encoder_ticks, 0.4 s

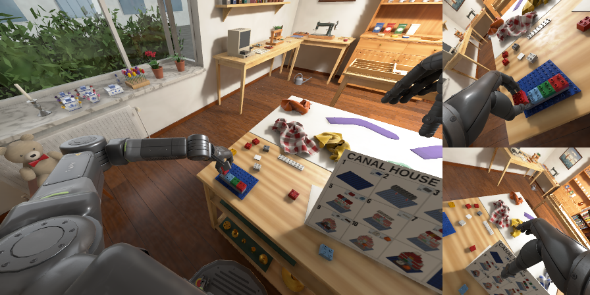R joints 118 46 -75 103 -93 94 -133, 469 -182 434, 0 0 -100, 99 17 0, 96, tips 15 -12 123, 21 106 124, 4 106 125, -13 107 122, -28 104 102. L joints 64 59 -78 120 43 -61 51, 454 200 73, 0 0 -100, -96 29 0, 25, tips 15 -26 124, 24 -66 125, 6 -66 125, -10 -43 56, -22 -42 51. Torso joints 279. Base. Head 25 42. Camera 93 35 593, 64 31 -70, 42 -91 -2
3387,2577,1199,3214,990,3113,533,96,15,-12,123,21,106,124,4,106,125,-13,107,122,-28,104,102,2782,2722,1164,3413,2541,1355,2629,25,15,-26,124,24,-66,125,6,-66,125,-10,-43,56,-22,-42,51,279,0,0,2048,2329,2526

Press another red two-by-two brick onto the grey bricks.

3387,2577,1199,3215,990,3113,533,96,15,-12,123,21,106,124,4,106,125,-13,107,122,-28,104,102,2754,2718,1158,3402,2510,1380,2641,10,20,-61,110,22,-48,119,5,-49,118,-10,-43,55,-22,-42,51,279,0,0,2048,2329,2526
